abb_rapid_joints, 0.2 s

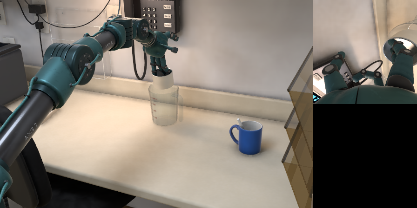R joints -2 61 35 8 30 -170, 996 -1 281, 81 -8 -58, -55 22 -81, 126, tips 0 -64 145, 35 64 147, 12 74 147, -12 99 132, -35 -22 98. Camera -410 -696 765, 80 43 -41, 46 -89 -5
MoveAbsJ [-2.3,60.6,34.7,7.7,29.8,-169.8], vmax, fine, tool0;
g_MoveTo 126.1;
Set_thumb [0.0,-63.6,144.6];
Set_index [34.5,63.5,147.5];
Set_middle [11.5,74.0,146.7];
Set_ring [-11.5,99.3,132.1];
Set_little [-34.5,-21.5,97.7];

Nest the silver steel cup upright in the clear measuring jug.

MoveAbsJ [-2.6,63.6,32.6,7.2,26.5,-169.6], vmax, fine, tool0;
Set_thumb [0.0,-62.6,144.6];
Set_index [34.5,52.0,149.3];
Set_middle [11.5,74.4,146.5];
Set_ring [-11.5,107.8,124.0];
Set_little [-34.5,-21.5,97.6];
